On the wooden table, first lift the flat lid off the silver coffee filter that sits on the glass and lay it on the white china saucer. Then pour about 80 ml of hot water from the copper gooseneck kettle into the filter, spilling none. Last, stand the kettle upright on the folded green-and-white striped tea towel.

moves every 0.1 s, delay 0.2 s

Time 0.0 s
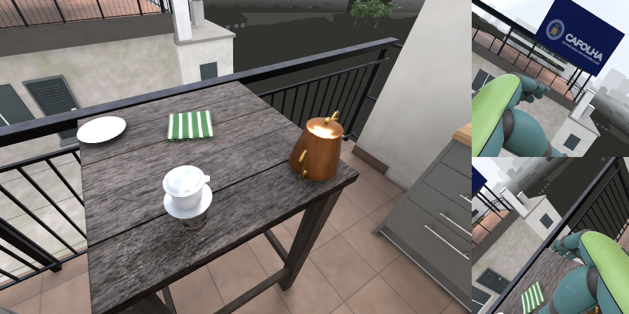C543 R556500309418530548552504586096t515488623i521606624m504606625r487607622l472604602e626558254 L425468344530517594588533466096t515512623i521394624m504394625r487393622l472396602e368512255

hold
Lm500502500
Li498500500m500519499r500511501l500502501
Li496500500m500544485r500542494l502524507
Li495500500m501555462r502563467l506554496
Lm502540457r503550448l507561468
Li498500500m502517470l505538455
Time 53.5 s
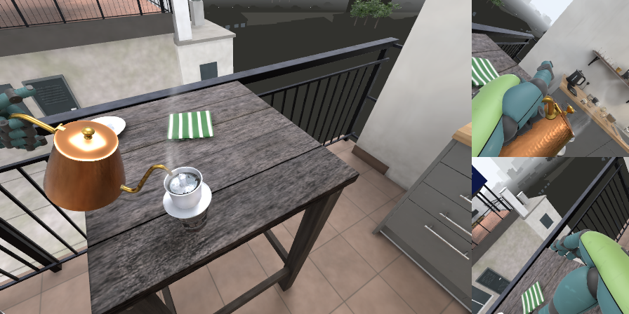C543 R556500309418530548552504586096t515488623i521606624m504606625r487607622l472604602e626558254 L418553317593511466465508407000t554400578i524453558m506457552r487461547l472457560e374605246

L495503502499500489500
L497500506499499489500
L502492517500496492500l500500499e500500506
L507486528501494495500e494493514
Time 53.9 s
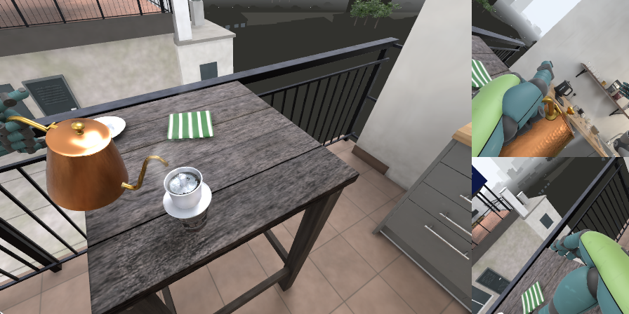C543 R556500309418530548552504586096t515488623i521606624m504606625r487607622l472604602e626558254 L415554318594497466467511406000t554400578i524453558m506457552r487461546l472458559e377610245

L511484538501492497500e493490520
L513488544500489497500
L515494546500487497500
L517499546501487497500
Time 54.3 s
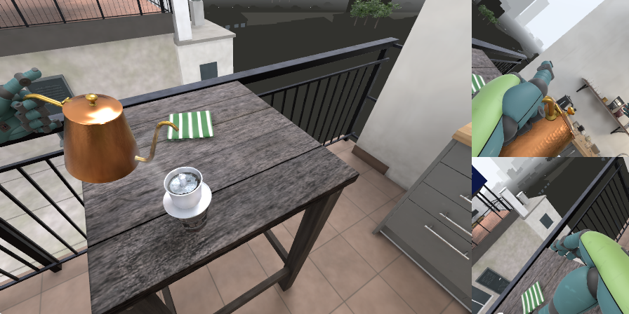C543 R556500309418530548552504586096t515488623i521606624m504606625r487607622l472604602e626558254 L418549331597492475476513404000t554400578i524453558m506457552r488461546l472458559e376608250

L518504546501486498500
L518508545501485498500e499496513
L519512543501485497500e500497511
L520515542501484497500e503499513
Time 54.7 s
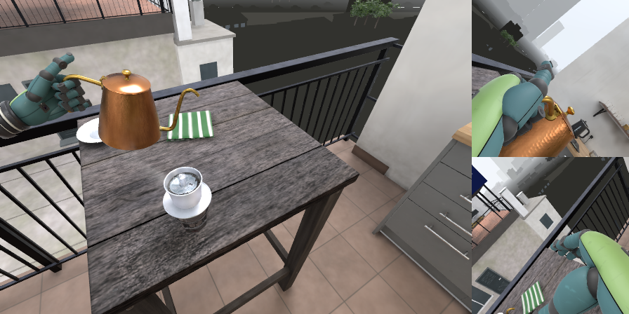C543 R556500309418530548552504586096t515488623i521606624m504606625r487607622l472604602e626558254 L426550352599490494495513401000t554400578i524453558m506457552r488461546l472458559e375605259

L521517541501484497500e504501514
L521518540501484498500e503499515
L522519539501483498500e500493516
L523520538502482498500e494482518
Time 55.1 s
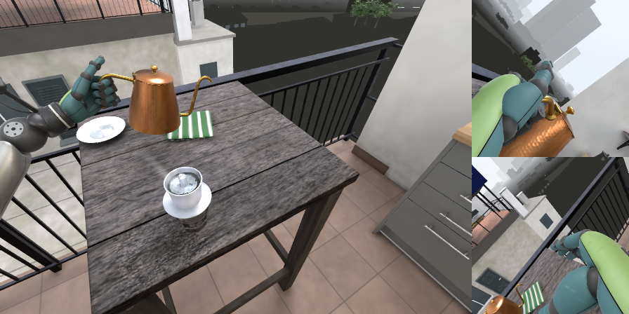C543 R556500309418530548552504586096t515488623i521606624m504606625r487607622l472604602e626558254 L434557372598488516517513402000t554400578i524453558m506457552r488461546l472458559e375604264

L524518532502483498500
L522516526502484498500
L521513520503483498500e494462529
L520512516503482498500e507487528
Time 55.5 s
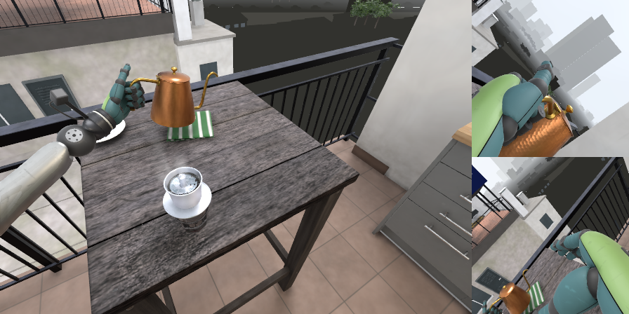C543 R556500309418530548552504586096t515488623i521606624m504606625r487607622l472604602e626558254 L443567388591486538540513409000t554400578i524453558m506457552r488461546l472458559e372595272

L521507508502483498500e513504522
L519498497502486499500e512510514
L514492490502489499500
L509490487502493499500
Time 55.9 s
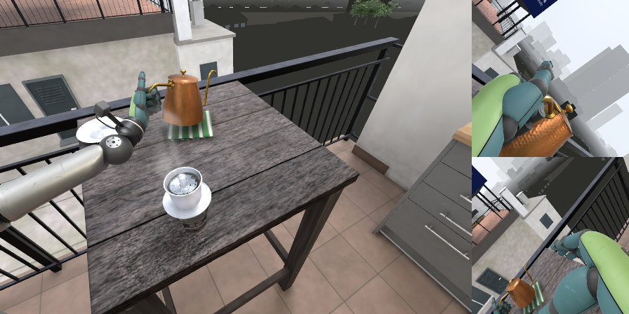C543 R556500309418530548552505586096t515488623i521606624m504606625r487607622l472604602e626558254 L451572394579484559561513422000t554400578i524453558m506457552r487461546l472458559e373586283

L505491490502496500500
Ll500500499
L500496499503500499500
hold
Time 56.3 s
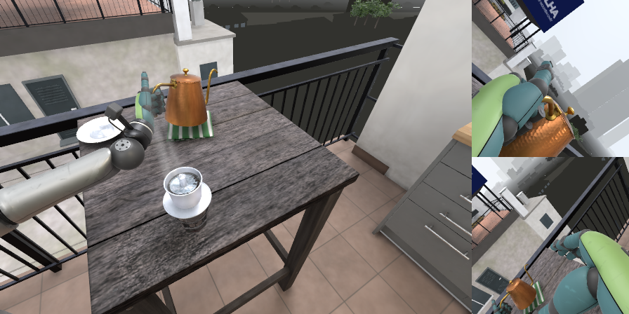C543 R556500309418530548552504586096t515488623i521606624m504606625r487607622l472604602e626558254 L454569390573485567568513428000t554400578i524453558m506457552r488461546l472458559e374586285

L501497500503500500500
L501497500
Ll500500498
hold
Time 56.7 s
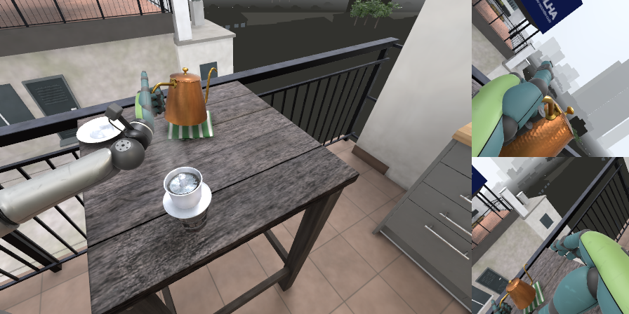C543 R556500309418530548552504586096t515488623i521606624m504606625r487607622l472604602e626558254 L454569390573484566568514428000t554400578i524453558m506457552r488461546l472458559e374587285

hold
L501497499
L501496499
hold
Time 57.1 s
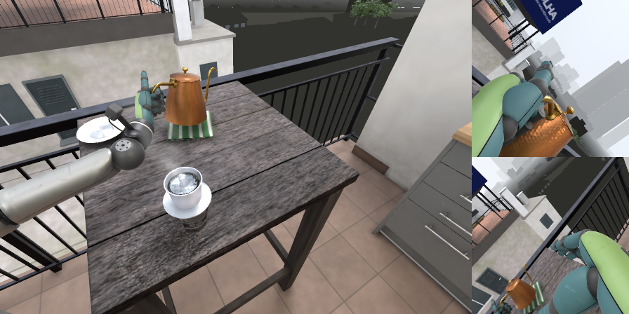C543 R556500309418530548552504586096t515488623i521606624m504606625r487607622l472604602e626558254 L454569390573484566568514428000t554400578i524453558m506457552r488461546l472459558e374587285

hold
hold
hold
hold
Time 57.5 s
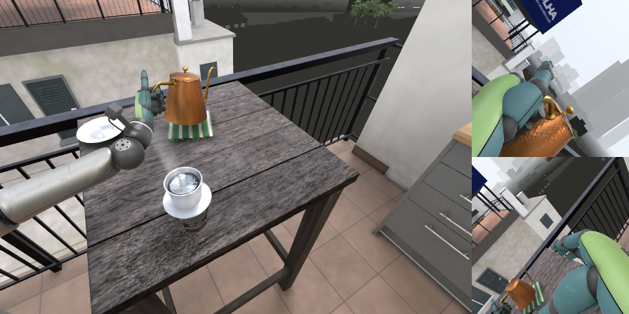C543 R556500309418530548552504586096t515488623i521606624m504606625r487607622l472604602e626558254 L454569390573484566568514428000t554400578i524453558m506457552r488461546l472459558e374587286

L500499500503500500500
L500504500504500499500
L501511500504500498500
L501517500505500497500
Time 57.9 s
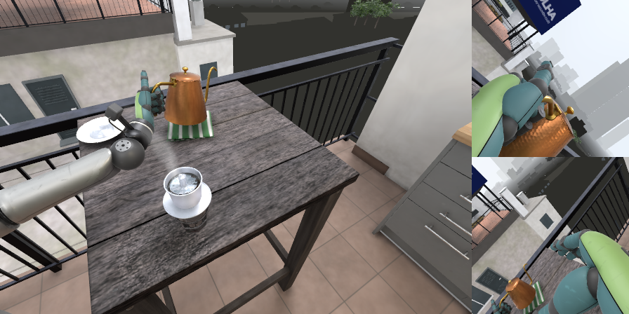C543 R556500309418530548552504586096t515488623i521606624m504606625r487607622l472604602e626558254 L454569390573483566568515429000t554400578i524453558m506457552r488461546l472459558e374587285

L501519500506500496500
L501516499504500497500
L500511498501500499500i499499497
L499508498498500500500
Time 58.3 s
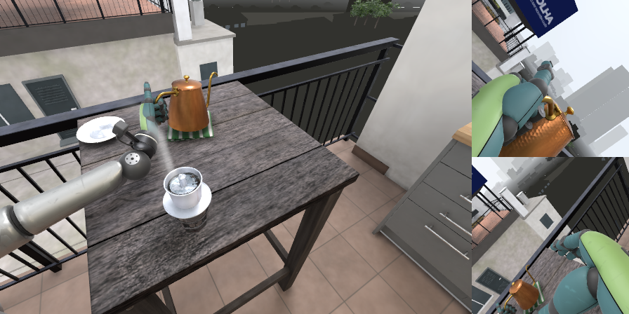C543 R556500309418530548552504586096t515488623i521606624m504606625r487607622l472604602e626558254 L454577390572478565569516429000t554400578i524453558m506457552r488461546l472459558e377594284

L499508498497500500500
L499509498496500501500i500499498
L499509498495501502500
L499509498495501502500
